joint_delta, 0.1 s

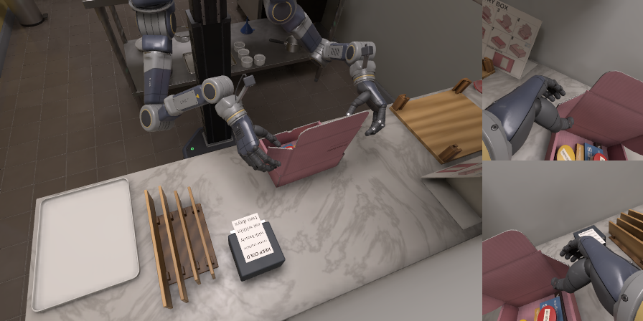R joints 20 42 -52 106 12 -69 94, 578 4 999, 39 74 -55, 89 -46 0, 52, tips 15 13 124, 20 80 126, 4 80 125, -13 80 122, -28 83 109. L joints 75 48 -62 107 55 -58 64, 561 282 1000, 47 -69 -55, -83 -56 0, 52, tips 15 -13 124, 21 -80 125, 4 -80 125, -12 -81 122, -28 -83 109. Torso joints 521. Base. Camera 922 -232 1567, -52 20 -83, 33 94 3

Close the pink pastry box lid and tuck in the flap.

R523482496528504492485500t500500500i500500500m500500500r500500500l501500499 L532499492512521498485501t500500500i500499500m500500500r500500500l500500500 B500500500
